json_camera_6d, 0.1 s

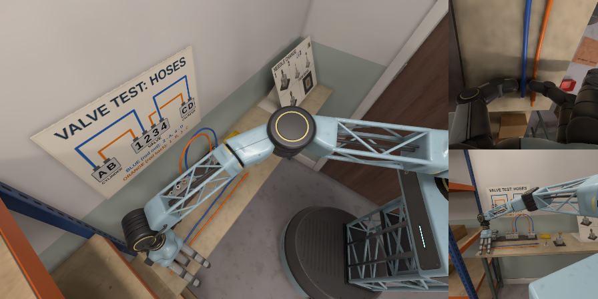R -176 384 735, 15 63 76, 84 32 -44, 18, tips 0 -22 157, 30 123 159, 0 20 160, -30 125 157. Camera 831, 1 -57 -82
{"arm": {"position": [-0.176, 0.384, 0.735], "rotation": [0.518, -0.706, 0.483, 0.842, 0.319, -0.435], "gripper": 0.018, "thumb": [0.000, -0.022, 0.157], "index": [0.030, 0.123, 0.159], "middle": [0.000, 0.020, 0.160], "ring": [-0.030, 0.125, 0.157]}}

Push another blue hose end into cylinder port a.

{"arm": {"position": [-0.175, 0.385, 0.736], "rotation": [0.518, -0.706, 0.483, 0.842, 0.318, -0.437], "gripper": 0.018, "thumb": [0.000, -0.022, 0.157], "index": [0.030, 0.125, 0.156], "middle": [0.000, 0.020, 0.161], "ring": [-0.030, 0.124, 0.157]}}
